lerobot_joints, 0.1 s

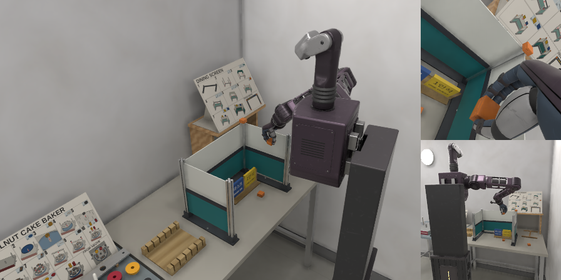R joints 45 89 -77 132 26 -68 84, 356 -363 334, -7 -14 -99, 92 -39 -1, 24, tips 13 21 104, 18 57 105, 4 58 105, -11 52 102, -23 54 92. Torso joints 933. Base. Camera -189 944 1157, 48 -72 -50, -85 -52 -7
{"j1.pos": 45.3, "j2.pos": 88.6, "j3.pos": -77.5, "j4.pos": 132.5, "j5.pos": 25.9, "j6.pos": -68.4, "j7.pos": 84.1, "grip.pos": 30, "thumb_x.pos": 12.8, "thumb_y.pos": 20.5, "thumb_z.pos": 104.3, "index_x.pos": 17.5, "index_y.pos": 57.1, "index_z.pos": 105.4, "middle_x.pos": 3.7, "middle_y.pos": 57.6, "middle_z.pos": 104.9, "ring_x.pos": -10.7, "ring_y.pos": 52.2, "ring_z.pos": 101.9, "little_x.pos": -23.2, "little_y.pos": 53.6, "little_z.pos": 91.6, "t1.pos": 932.5, "forward.pos": 0.0, "left.pos": 0.0, "turn_left.pos": 0.0}

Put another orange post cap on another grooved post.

{"j1.pos": 45.3, "j2.pos": 88.8, "j3.pos": -77.5, "j4.pos": 132.3, "j5.pos": 25.9, "j6.pos": -68.0, "j7.pos": 84.1, "grip.pos": 11, "thumb_x.pos": 13.1, "thumb_y.pos": 34.7, "thumb_z.pos": 101.3, "index_x.pos": 17.8, "index_y.pos": 48.0, "index_z.pos": 103.2, "middle_x.pos": 3.9, "middle_y.pos": 51.8, "middle_z.pos": 102.7, "ring_x.pos": -10.6, "ring_y.pos": 52.0, "ring_z.pos": 101.8, "little_x.pos": -23.2, "little_y.pos": 53.7, "little_z.pos": 91.7, "t1.pos": 932.6, "forward.pos": 7.6, "left.pos": 27.2, "turn_left.pos": -5.4}
